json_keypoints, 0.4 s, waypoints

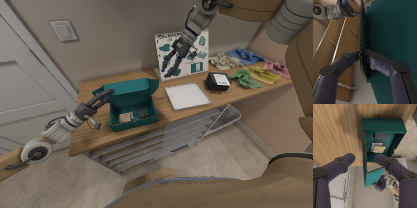R 503 -184 209, 1 53 -85, -100 3 0, 30, tips 0 -24 146, 0 23 147. L 464 71 179, 41 -88 26, 52 -2 -86, 0, tips 0 4 144, 0 -9 146. Base. Camera 99 -22 480, 63 -18 -76, -28 -96 0
{"right": {"points": [501.4, -246.8, 311.3, 527.8, -184.2, 209.4, 478.1, -182.9, 209.4], "thumb": [0.0, -23.5, 146.1], "index": [0.0, 22.9, 146.5]}, "left": {"points": [415.8, 176.3, 148.1, 469.7, 71.0, 170.9, 459.3, 71.3, 188.0], "thumb": [0.0, 3.8, 144.5], "index": [0.0, -9.1, 146.1]}, "base": [0.0, 0.0, 0.000]}

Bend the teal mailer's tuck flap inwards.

{"right": {"points": [501.4, -246.9, 311.4, 528.0, -184.3, 209.4, 477.8, -182.8, 209.6], "thumb": [0.0, -23.7, 146.2], "index": [0.0, 22.9, 146.8]}, "left": {"points": [408.3, 176.4, 159.5, 466.2, 71.6, 172.2, 458.9, 71.8, 190.8], "thumb": [0.0, 1.9, 143.1], "index": [0.0, -4.1, 143.6]}, "base": [0.0, 0.1, 0.001]}
